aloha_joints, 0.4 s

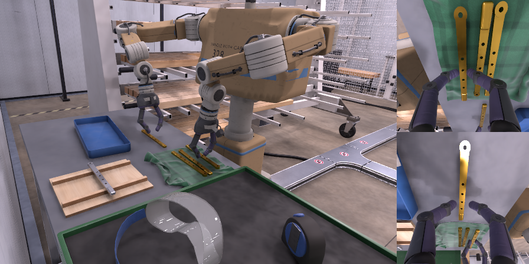R joints 81 45 -102 119 -63 -10 -13, 305 -211 46, 0 25 -97, -99 12 3, 23, tips 0 -20 146, 0 19 147. L joints 83 5 -108 106 -65 -13 -1, 277 49 26, -2 -14 -99, 99 -16 0, 13, tips 0 16 146, 0 -14 146. Torso joints 581. Base. Camera 904 653 459, -66 -66 -37, -72 69 5
[1.451, 0.094, -1.891, 1.847, -1.136, -0.219, -0.025, 0.10, 0.000, 0.016, 0.146, 0.000, -0.014, 0.146, 1.420, 0.792, -1.783, 2.084, -1.098, -0.177, -0.229, 0.18, 0.000, -0.020, 0.146, 0.000, 0.019, 0.147, 0.581, 0.000, 0.000, 0.000]

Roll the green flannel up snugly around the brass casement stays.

[1.504, 0.103, -1.856, 1.815, -1.160, -0.141, -0.062, 0.00, 0.000, 0.005, 0.143, 0.000, -0.001, 0.141, 1.380, 0.759, -1.829, 1.984, -1.034, -0.159, -0.290, 0.19, 0.000, -0.020, 0.146, 0.000, 0.020, 0.147, 0.581, 0.000, 0.000, 0.000]
